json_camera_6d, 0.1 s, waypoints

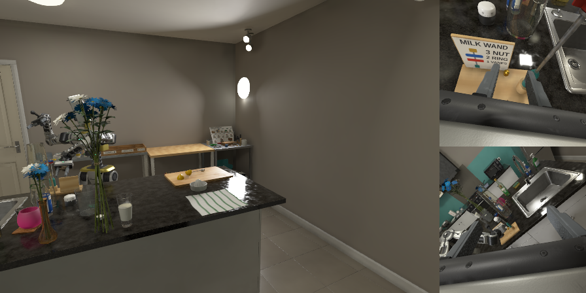R -1522 -182 1933, 26 41 -87, -89 45 -6, 110. L -1126 203 1665, 28 65 -70, -95 7 -30, 44. Base. Camera 608, -1 -98 -18
{"right": {"position": [-1.522, -0.182, 1.933], "rotation": [-0.367, -0.794, -0.485, -0.892, 0.449, -0.060], "gripper": 0.110}, "left": {"position": [-1.126, 0.203, 1.665], "rotation": [0.146, -0.752, -0.643, -0.950, 0.074, -0.302], "gripper": 0.044}, "base": [0.000, 0.000, 0.000]}

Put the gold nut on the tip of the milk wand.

{"right": {"position": [-1.522, -0.182, 1.933], "rotation": [-0.367, -0.794, -0.484, -0.892, 0.449, -0.060], "gripper": 0.110}, "left": {"position": [-1.119, 0.250, 1.664], "rotation": [0.153, -0.788, -0.597, -0.937, 0.077, -0.342], "gripper": 0.044}, "base": [0.000, 0.000, 0.000]}
